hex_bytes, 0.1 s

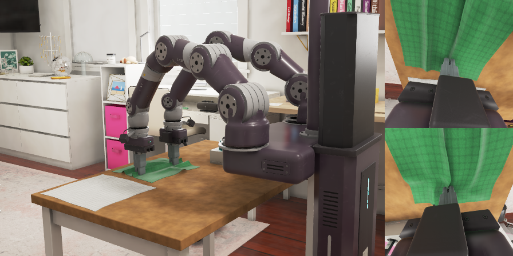R -75 451 1689, 0 100 0, -80 0 60, 2. L -185 450 1566, 0 100 1, 80 0 -60, 3. Base. Camera 465, 0 19 98, 100 2 0

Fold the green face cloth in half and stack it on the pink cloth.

800800800800800800FFF8007FF7E4800800800F18800800800
